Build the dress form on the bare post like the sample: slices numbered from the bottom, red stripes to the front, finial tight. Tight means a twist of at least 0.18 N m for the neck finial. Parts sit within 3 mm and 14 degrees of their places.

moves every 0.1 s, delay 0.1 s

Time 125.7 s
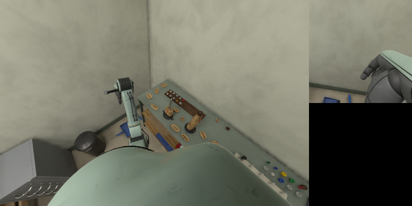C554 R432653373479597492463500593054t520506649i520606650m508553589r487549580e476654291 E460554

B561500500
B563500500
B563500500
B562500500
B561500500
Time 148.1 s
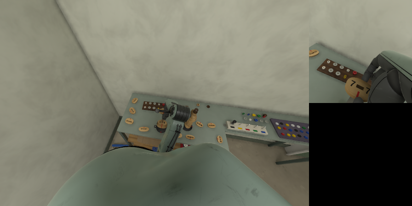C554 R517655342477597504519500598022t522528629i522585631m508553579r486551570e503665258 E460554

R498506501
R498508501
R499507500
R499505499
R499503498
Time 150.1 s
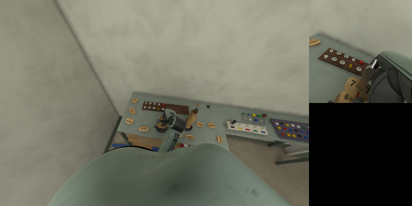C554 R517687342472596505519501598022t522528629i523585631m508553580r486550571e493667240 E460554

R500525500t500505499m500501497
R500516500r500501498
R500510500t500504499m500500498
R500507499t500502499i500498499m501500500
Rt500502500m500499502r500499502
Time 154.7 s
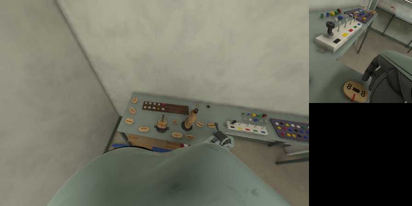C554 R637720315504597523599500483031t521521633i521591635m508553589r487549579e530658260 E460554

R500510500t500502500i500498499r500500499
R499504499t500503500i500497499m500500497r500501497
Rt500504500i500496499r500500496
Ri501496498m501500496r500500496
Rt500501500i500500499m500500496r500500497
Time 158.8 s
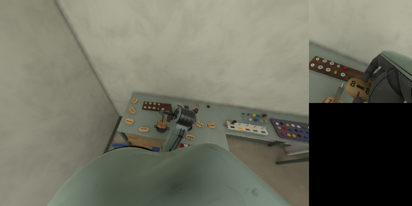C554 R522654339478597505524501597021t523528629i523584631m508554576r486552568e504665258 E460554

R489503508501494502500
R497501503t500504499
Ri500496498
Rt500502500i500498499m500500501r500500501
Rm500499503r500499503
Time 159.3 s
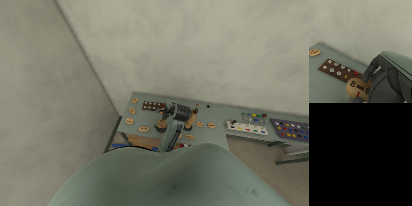C554 R517655342476597504517500599021t523528629i523584630m508554576r486552568e503665258 E460554

R498504500500501500500m500499504
R497507501500502500500t500502499r500499503
R498508501
R499507500
R500504499m500500502r500499501
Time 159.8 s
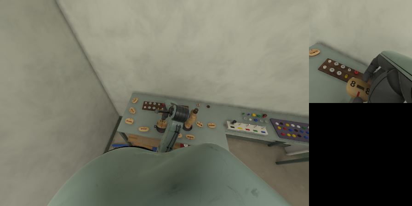C554 R517658342476597504519500598021t522528629i523584630m508553580r487550572e502665256 E460554

R500503497
R500504498
R501506499
R501508499
R502509499
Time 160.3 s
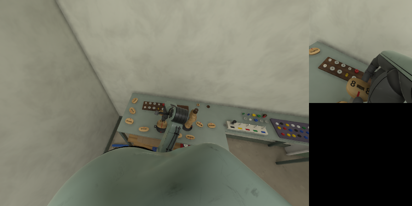C554 R517661341476597504519500598021t523528629i522584630m508553582r487549572e500666253 E460554

R502507501
R501504503i500497499
R500505503t500503499i500496499m500500499r500501499
R500508501t500502500i500497500
R500516499501500501500t500503499i500498499
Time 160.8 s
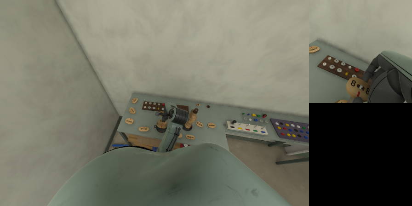C554 R517665342476597504519500598021t522528629i523584630m508553581r487550572e499666251 E460554

R500525499501500503500t500502500
R500536499t500503499
R500542499501500502500
R500540499i500497499
R500534500t500503499i500496499m500500499
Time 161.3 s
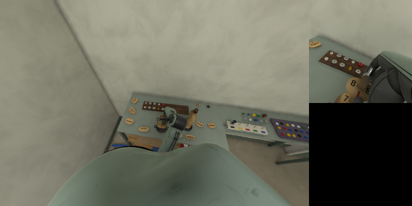C554 R517682342472596505518500598021t522528629i523584630m508553581r487550572e494667241 E460554

R500525500t501504499m500500498r500500498
R500517500i501495499m500501497r500501497
R500511500m500501497
R500508500t500502500i500498500
Rm500499501r500499501
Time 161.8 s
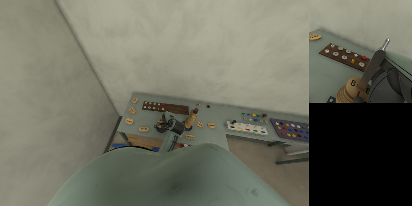C554 R517693342472596505518500598021t523528629i523584630m508554578r486551569e492667237 E460554

Rm500499503r500499503
Rt500503500i501496499
Ri501496498m500500501r500500501
Rm500500499r500500499
Rt500501500i500499500m500500499r500500499
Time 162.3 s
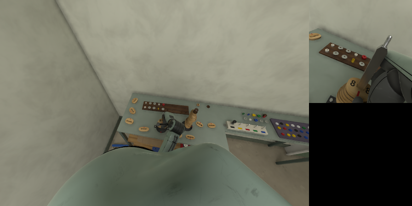C554 R517693342472596506518500598021t523528629i523584630m508553580r487550571e492667237 E460554

Rt500499500i500501501
R500500500
R500498500i500501500
R503492499t500498500
R507486498t500497500i499503499
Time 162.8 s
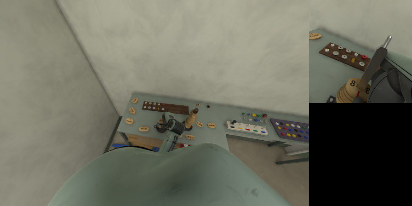C554 R517693341472596505518500598023t523527629i523586631m508553579r487550570e492667238 E460554

R515485492500502500500t498493503i498506502m500500503r500499503
R525488484499503500500t496493508i497509508m500499506r500499506
R535495475499504499500t496495507i498505507m500500507r500499506
R543503468500506499500i499502504m500500506r500499505
R546509466500506499500t499499502i500500501m500500504r500499503
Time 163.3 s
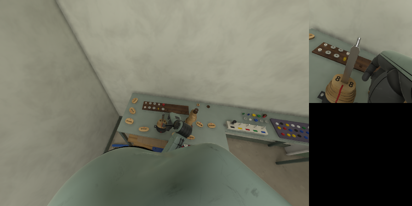C554 R531687333473596507524500597035t519519636i520594638m508552586r487549576e492667238 E460554

R548511467499506499500r500500502
R549513470498505499500t501499501
R551515473499504499500m500500501r500500501
R553516479499503499500
R555516486
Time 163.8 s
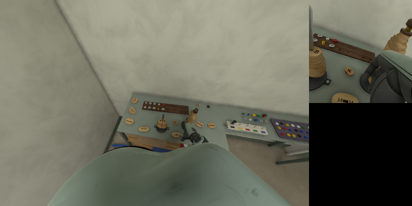C554 R558694317474596510533499594037t520517638i520595639m508552589r487548579e498667242 E460554

R556517497499501498500
R555518508499502498500
R551518521499502498500
R547517530499502498500
R541517538499502498500
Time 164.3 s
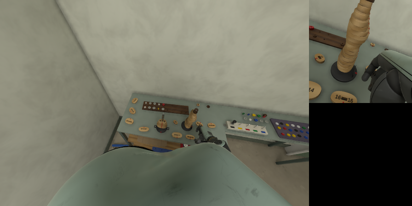C554 R587704321475596509536500593037t520517638i520595639m508552589r487548580e520663252 E460554

R537518543500502498500
R531517544
R526516541500501498500
R518512533
R510508523
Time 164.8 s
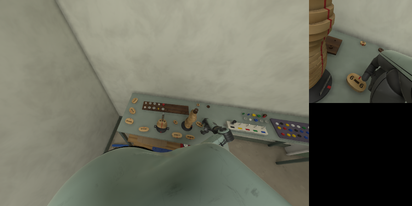C554 R605713342476597508537501593037t520517638i520595639m508552589r487548580e538653266 E460554

R505504512
hold
hold
R499501500500500499500
R499501501t501501498i501499498
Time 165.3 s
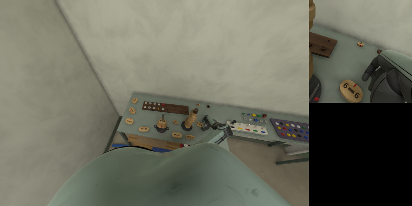C554 R607714347477597509538500593037t520517638i520595639m508552589r487548580e540651268 E460554

R497504503t500502498i500499500
R495508505t500504499i500496499m500500498r500500499
R495512506t501502496i501498496m500501500r500500501
R496514506t500502500i500498499r500500499
R498514503t500504499i500497499m500500497r500500497
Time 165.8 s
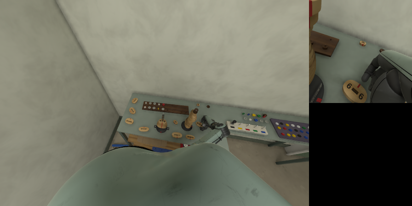C554 R605719349478597509538500593031t521521634i521591635m508553589r487548580e539651269 E460554

R499511501t500499501i500501500m500500501r500500501
R500506500t500501499i500499498m500499500r500500501
Rt500503499i501497498m500500497r500501497
Rt500498499i500501499m500500501r500500501
Rt500498499r500500502
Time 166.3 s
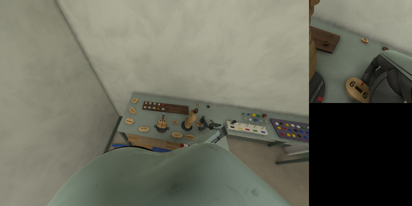C554 R605722350478597508538501593029t522523633i522588634m508552586r487549577e540651269 E460554

Rt500499497i500502498
R499503500t500503497i501497497
R499504500t500507497i501494497
R499504500t500510499i501491499
Rt500501500i500499499
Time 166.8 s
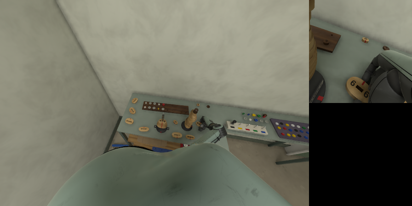C554 R605723350478597509538500593024t522525629i522586630m508552590r487549580e540651269 E460554

R499503500i500498499m500500498r500500498
Rt500501500i501496498m500499496r500500496
hold
Rt500504499i501494499m500500496r500500496
R499501500m500500496r500500497
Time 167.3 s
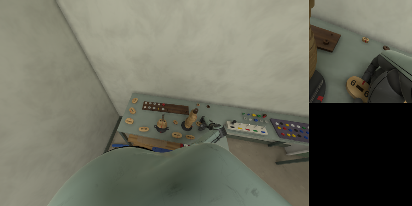C554 R605723350478597509538500593023t522526628i523585630m508552586r487549576e540651269 E460554

R499500500m500500496r500500497
R499492500m500500496r500500497
R499482501500497500500
R497473506500488500500t500502499i500496499m500500496r500501497
R495469511500478500500m500501498
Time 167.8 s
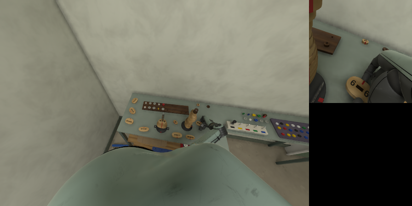C554 R604718350478597508534500594022t522527629i523585630m508552580r487549572e541650270 E460554

R492468515500471500500r500501498
R489467518500468500500i501495499m500501499r500501499
R485468519500467501500t500503499i501494498m500501499r500502499
R481469520500466501500m500501498r500501499
R475470521500466501500r500501499
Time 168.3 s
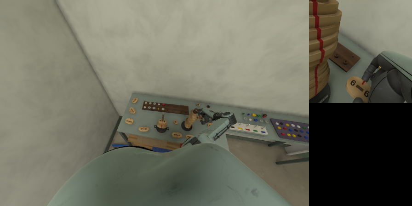C554 R598701358478597495478500598023t522527629i522585630m508553577r487551569e554633284 E460554

R470472523499466501500
R461476525499467500500r500500499
R452480526500467500500
R445486524500470501500
R442491522499474501500
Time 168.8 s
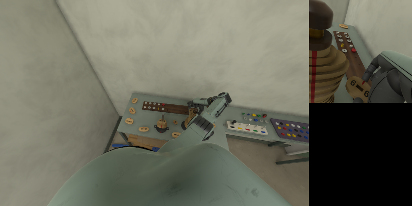C554 R577689370485597482425500566023t522527629i522585630m508554576r487551568e553616305 E460554

R440498519499477501500
R440501517500479500500i501495499
R439506514500480500500i501494498
R439509512500482501500t500502499i500496499
R439512509500483501500t500501500m500500502r500500502
